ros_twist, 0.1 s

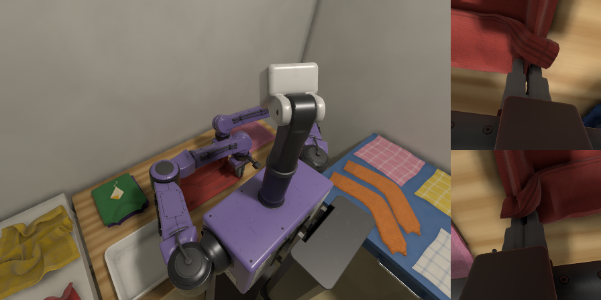R 466 -198 40, 1 0 -100, 9 100 0, 5. L 328 -185 40, 0 -2 -100, -9 -100 2, 7. Base. Camera -85 285 865, 50 -46 -73, -67 -75 1

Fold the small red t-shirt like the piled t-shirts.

right_twist: {linear: {x: 0.006, y: 0.079, z: 0.093}, angular: {x: -0.01, y: -0.05, z: -0.01}}
right_gripper: {position: 0.000}
left_twist: {linear: {x: 0.007, y: 0.079, z: 0.096}, angular: {x: -0.05, y: -0.03, z: 0.00}}
left_gripper: {position: 0.006}
cmd_vel: {linear: {x: 0.000, y: 0.000}, angular: {z: 0.00}}
